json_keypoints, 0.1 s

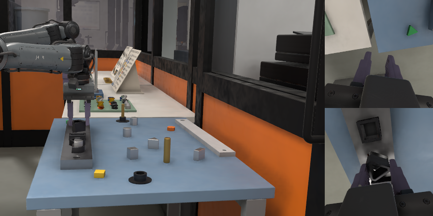R 308 1 67, 0 0 -100, 99 -17 0, 41. L 330 375 151, 0 0 -100, -52 -86 -1, 30. Base. Camera 100 -1255 333, 36 92 -17, 93 -36 3
{"right": {"points": [308.1, 0.8, 187.3, 278.4, 5.8, 67.2, 338.6, -4.5, 67.4]}, "left": {"points": [329.3, 374.9, 271.1, 316.8, 353.9, 150.9, 342.7, 396.8, 151.2]}, "base": [0.0, 0.0, 0.000]}

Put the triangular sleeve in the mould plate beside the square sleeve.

{"right": {"points": [308.0, 1.0, 184.7, 283.8, 4.9, 64.6, 333.1, -3.5, 64.8]}, "left": {"points": [329.2, 374.8, 271.1, 316.8, 353.8, 150.9, 342.7, 396.6, 151.2]}, "base": [0.0, -0.2, 0.000]}
